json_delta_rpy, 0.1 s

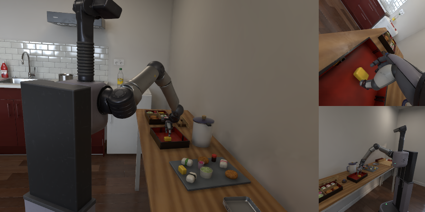R 565 -203 56, 0 0 -100, 80 60 0, 31, tips 13 10 104, 13 70 106, 6 37 62, -8 34 55. Base. Camera -680 -596 557, 91 34 -25, 36 -93 7

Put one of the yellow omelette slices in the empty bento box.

{"arm": {"position": {"x": -8.1, "y": 4.2, "z": 0.8}, "rotation": {"roll": 1.4, "pitch": 0.1, "yaw": -2.7}, "grip": 0.41}}
